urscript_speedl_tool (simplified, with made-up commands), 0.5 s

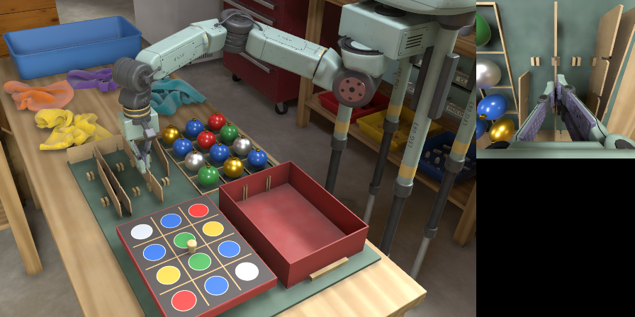R -226 684 942, 0 100 0, -85 0 -52, 2. Base. Camera 751, 1 58 82, 100 -2 0

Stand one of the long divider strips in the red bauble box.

speedl(in_tool([0.045, -0.017, -0.196, 0.00, 0.00, 0.00]), a=5)
rq_move(254)
set_base([0.000, 0.000, 0.000])
